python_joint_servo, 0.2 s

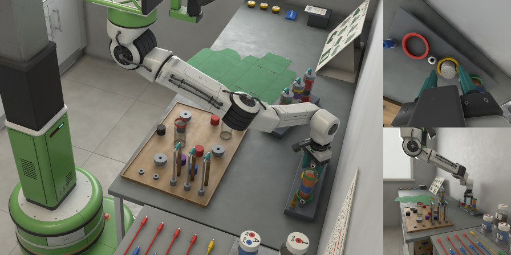R joints 3 69 -100 57 77 -71 10, 925 229 873, 0 0 -100, 75 -66 0, 52. Torso joints 549. Base. Camera 938 -1113 2121, -26 71 -65, 92 38 6
arm.servo_j([0.051, 1.206, -1.739, 0.998, 1.341, -1.238, 0.166])
arm.gripper.move(0.052)
torso.move(0.549)
base.move(0.000, 0.000, 0.000)

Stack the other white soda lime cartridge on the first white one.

arm.servo_j([0.115, 1.230, -1.747, 1.206, 1.304, -1.292, 0.238])
